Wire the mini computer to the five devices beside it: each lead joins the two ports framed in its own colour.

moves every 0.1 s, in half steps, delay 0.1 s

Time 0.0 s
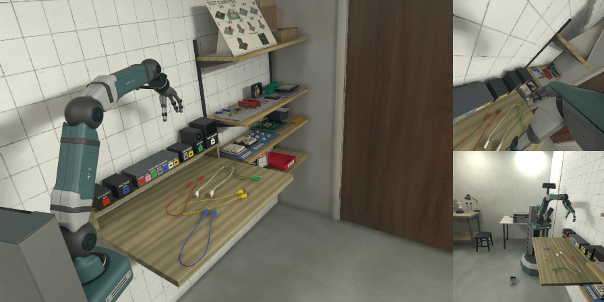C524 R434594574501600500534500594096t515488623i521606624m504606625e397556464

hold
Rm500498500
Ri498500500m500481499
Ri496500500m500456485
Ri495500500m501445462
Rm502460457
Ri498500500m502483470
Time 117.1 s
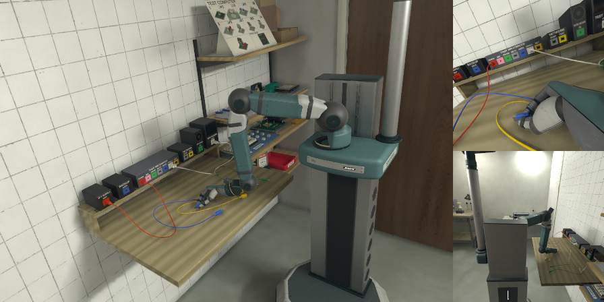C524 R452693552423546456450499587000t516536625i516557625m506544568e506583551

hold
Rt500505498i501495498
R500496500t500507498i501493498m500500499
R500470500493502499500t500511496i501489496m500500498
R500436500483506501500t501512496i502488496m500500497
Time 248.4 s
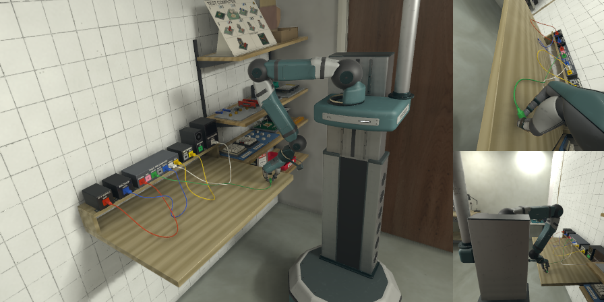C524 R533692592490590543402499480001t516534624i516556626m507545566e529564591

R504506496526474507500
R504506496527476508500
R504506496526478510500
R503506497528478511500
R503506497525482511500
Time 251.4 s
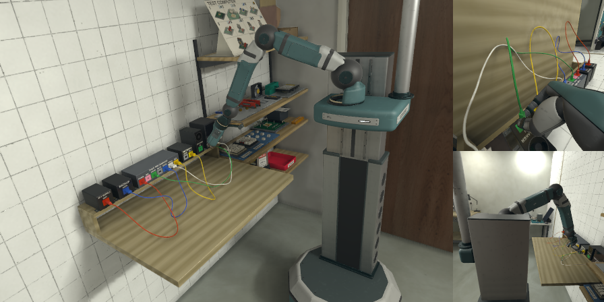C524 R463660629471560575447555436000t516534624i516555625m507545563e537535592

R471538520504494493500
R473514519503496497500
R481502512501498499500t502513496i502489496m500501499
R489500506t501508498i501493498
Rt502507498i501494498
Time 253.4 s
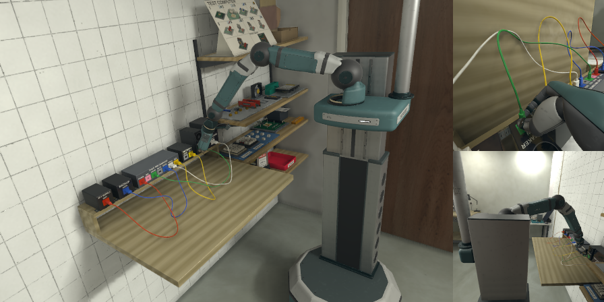C524 R454663635476564573456560433001t516534624i516555625m507545565e533547594

hold
R501500501t502511497i502489496
Rt502516495i503485494
R499500504500502500500i503484494m500500499
R498498506
R492498509
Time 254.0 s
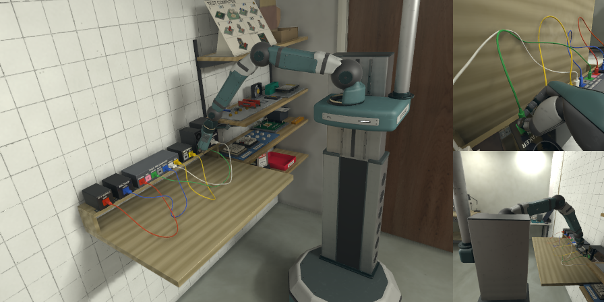C524 R454663635476564573456560433000t516535624i518555625m507545564e533547594

R485498514t502519493i502481491m500501499
R481498518t503522491i503477489
R481498518500502500500t503525490i504474487
R485496514t502527488i506471484
Rt502530487i507468482
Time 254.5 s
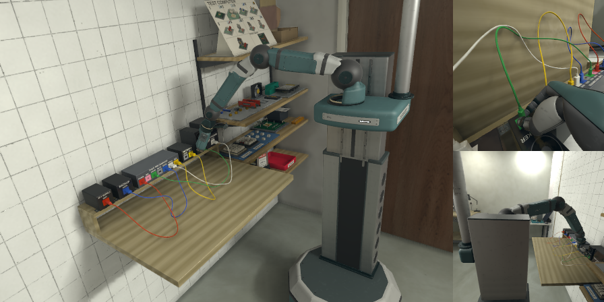C524 R451663637477565573456560433000t518536624i516555625m507545563e532550595

Rt502531485i507467481
R494498510
Rt501524490i505474487
R497498503t500508498i501491497
R501498499500500500500t500499500i500501500
R501500499t500497500i500503500
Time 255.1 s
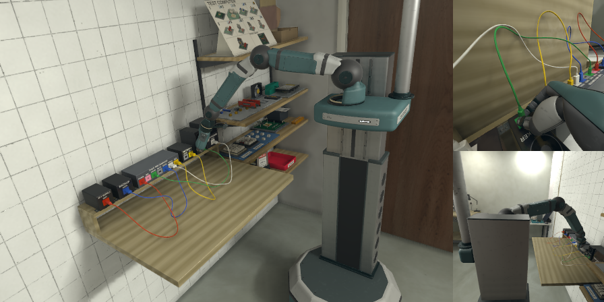C524 R451662637478565573456560433002t518535624i516558626m507546563e532550595

Rt500495500i500504500
Rt499492500i499507499m500498503
Rt498495500m500499504
R500500497i499504500m499500505
R501496496500498500500t497499500m499500503
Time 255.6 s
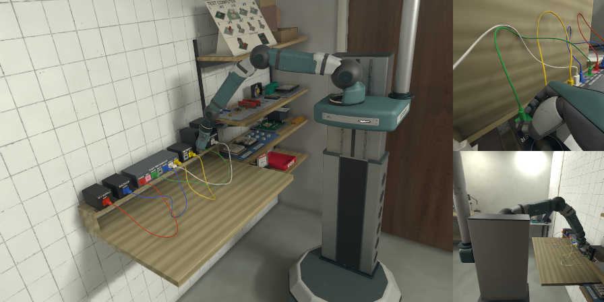C524 R451663637478565573456560433011t517529624i515565625m507544567e532550595

R505486486t497500500m500498505
R511472472500496500500
R520454462497498500500t500501500m500499504
R528438456496502502500
R537428458493508502500m500501502
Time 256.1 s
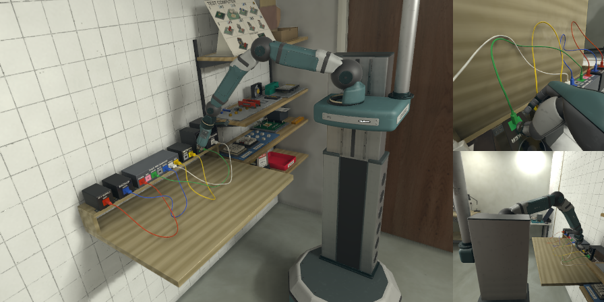C524 R455653629476565572456559432010t515529624i515566626m506542573e535537591

R543426461493510502500
R546432463493510502500
R549440463494508500500
R546456466
R542472471499500499500
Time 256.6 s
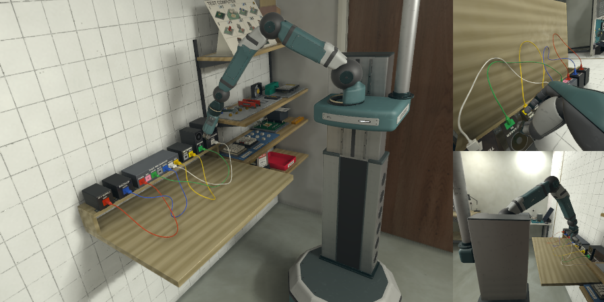C524 R467636619479569570451554432010t515529624i515565626m507543574e545517585

R534482477
R526486480500498500500
R515492489
hold
hold
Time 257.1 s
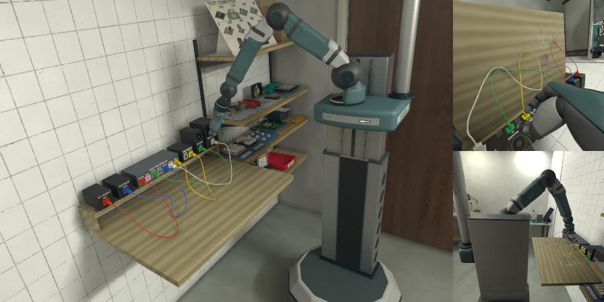C524 R473633615479569569451554431010t515529624i515565626m507543574e549512582

hold
hold
hold
hold
hold
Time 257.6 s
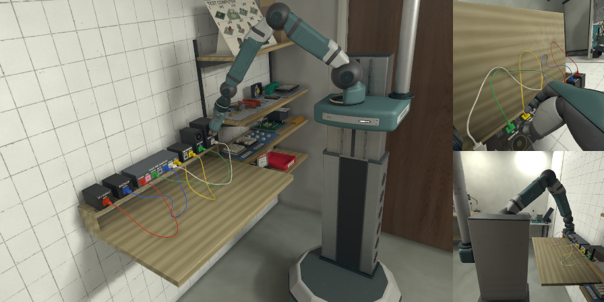C524 R473633615479569569451554431010t515529624i515565626m507543574e549512582

hold
hold
hold
hold
hold
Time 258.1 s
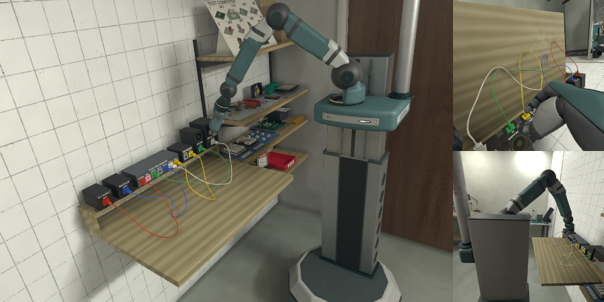C524 R473634615479569569451554431010t515529624i515565626m507543574e549512582

done
